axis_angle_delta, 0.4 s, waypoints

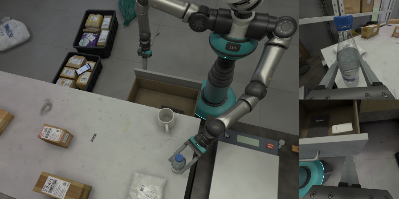R 109 -480 139, 51 6 -86, -12 -98 -13, 0. L 679 -130 329, 77 -53 -34, -57 -82 0, 57. Camera 862 -102 1274, -43 -22 -88, -30 95 -9

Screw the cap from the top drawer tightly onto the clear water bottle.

right position: 0.2 0.0 0.0
left position: 0.0 0.0 -0.1; rotation: 0.95 -0.26 -0.16 0.2; gripper: 5.0
